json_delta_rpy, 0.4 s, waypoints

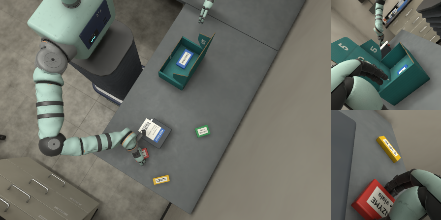R 514 -397 812, 0 0 -100, 77 -64 0, 47, tips 13 9 105, 18 68 105, 3 68 105. L 441 385 939, 3 -31 -95, -10 94 -31, 70, tips 13 2 104, 17 -80 105, 4 -81 105. Base. Camera 597 -277 1888, -8 14 -99, 87 50 0

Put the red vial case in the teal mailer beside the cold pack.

{"right": {"position": {"x": -0.1, "y": -0.3, "z": 53.8}, "grip": 0.40, "thumb": {"thumb_x": 0.9, "thumb_y": 19.9, "thumb_z": -3.1}, "index": {"index_x": -0.3, "index_y": -12.1, "index_z": -1.9}, "middle": {"middle_x": 0.1, "middle_y": -8.3, "middle_z": -1.7}}, "left": {"position": {"x": -0.2, "y": 0.0, "z": 0.1}, "grip": 0.86, "thumb": {"thumb_x": 0.1, "thumb_y": -0.1, "thumb_z": 0.0}, "index": {"index_x": 0.0, "index_y": -0.2, "index_z": 0.0}, "middle": {"middle_x": 0.0, "middle_y": -0.2, "middle_z": 0.0}}, "base": {"forward": -0.2, "left": 0.0, "turn_left": 0.0}}
